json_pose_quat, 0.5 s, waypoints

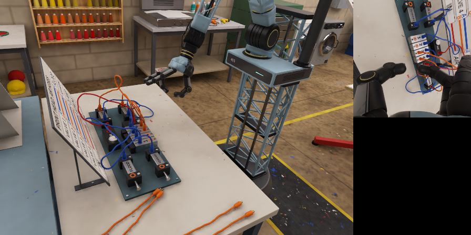R 641 58 222, 48 20 -85, 85 -35 40, 27, tips 0 -26 158, 30 121 160, 0 24 160, -30 125 157. Base. Camera 1156 931 746, -46 -71 -54, -87 49 8
{"arm": {"position": [0.641, 0.058, 0.222], "rotation": [0.063, 0.779, 0.565, 0.264], "gripper": 0.027, "thumb": [0.000, -0.026, 0.158], "index": [0.030, 0.121, 0.160], "middle": [0.000, 0.024, 0.160], "ring": [-0.030, 0.125, 0.157]}, "base": [0.000, 0.000, 0.000]}

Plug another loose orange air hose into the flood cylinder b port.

{"arm": {"position": [0.643, 0.126, 0.218], "rotation": [0.062, 0.753, 0.622, 0.206], "index": [0.030, 0.125, 0.156], "ring": [-0.030, 0.125, 0.156]}}
